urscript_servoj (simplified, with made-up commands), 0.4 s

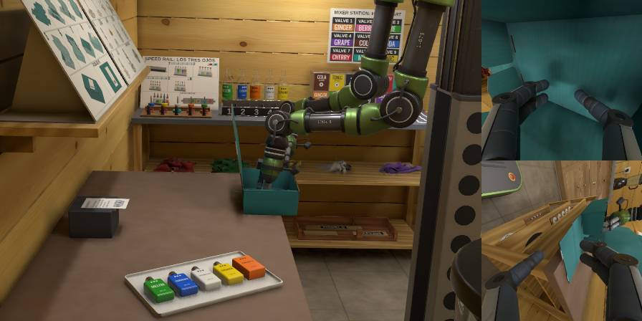R joints 43 -1 73 19 -83 -123, 368 -299 828, 21 85 -48, 11 46 88, 55, tips 0 -36 146, 12 35 147, -12 35 147. L joints -24 2 80 -15 -78 -64, 468 18 832, 14 -47 -87, 10 88 -46, 39, tips 0 28 145, 12 -28 147, -12 -28 147. Torso joints 771. Base. Camera 629 1788 1422, -5 -96 -27, -100 4 3
right: servoj([0.7511, -0.0195, 1.2763, 0.3262, -1.4568, -2.1524])
right: rq_move(145)
right: set_thumb([0.000, -0.036, 0.146])
right: set_index([0.012, 0.035, 0.147])
right: set_middle([-0.012, 0.035, 0.147])
left: servoj([-0.4220, 0.0354, 1.4046, -0.2628, -1.3697, -1.1108])
left: rq_move(176)
left: set_thumb([0.000, 0.028, 0.145])
left: set_index([0.012, -0.028, 0.147])
left: set_middle([-0.012, -0.028, 0.147])
set_torso([0.771])
set_base([0.000, 0.000, 0.0000])

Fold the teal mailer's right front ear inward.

right: servoj([0.7862, 0.0297, 1.1475, 0.3293, -1.3881, -2.1846])
left: servoj([-0.4116, 0.0407, 1.3585, -0.2515, -1.3246, -1.1163])
left: rq_move(112)
left: set_thumb([0.000, 0.059, 0.146])
set_torso([0.770])
set_base([0.000, 0.000, -0.0002])
